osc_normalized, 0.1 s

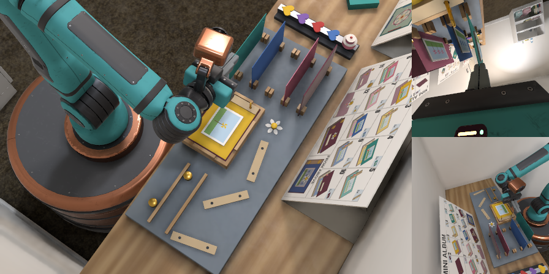R 494 11 162, 39 88 -29, -91 42 6, 0. Base. Camera 584 -568 1140, -11 36 -93, 98 17 -5

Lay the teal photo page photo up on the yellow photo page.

[-0.020, -0.116, 0.006, 0.022, 0.104, -0.015, 1.00, 0.000, 0.000, 0.000]
